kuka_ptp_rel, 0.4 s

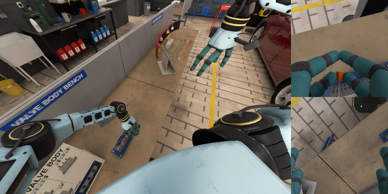R joints 34 121 -14 116 -57 98 105, 314 -420 556, 0 0 -100, 0 100 0, 112, tips 19 -66 131, 19 66 131, -19 66 131, -19 -66 131. L joints 71 4 -111 72 -70 63 172, 330 -64 157, -45 -20 -87, -38 92 -1, 0, tips 19 7 130, 19 -6 130, -19 -11 131, -19 13 131. Torso joints 922. Base. Camera 120 -34 795, 55 -27 -79, -45 -90 0

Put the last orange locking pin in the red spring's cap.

R: PTP_REL {A1 -0.05, A2 -0.03, A3 0.11, A4 0.47, A5 -0.02, A6 -0.19, A7 0.45}
L: PTP_REL {A1 3.35, A2 -7.95, A3 -16.65, A4 -6.08, A5 21.69, A6 -16.20, A7 -1.16}
SET_torso({t1 1.8})
